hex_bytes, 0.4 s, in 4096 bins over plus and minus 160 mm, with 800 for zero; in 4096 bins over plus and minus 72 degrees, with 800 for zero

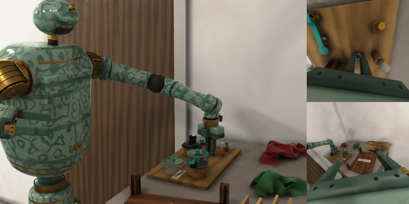R -280 225 830, 95 20 23, 23 4 -97, 110. L 235 515 1383, 0 100 -1, 65 0 -76, 15. Base. Camera 544, 0 20 98, 100 2 0

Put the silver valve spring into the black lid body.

8008008008008008000007FE7F97AE800800800E69800800800
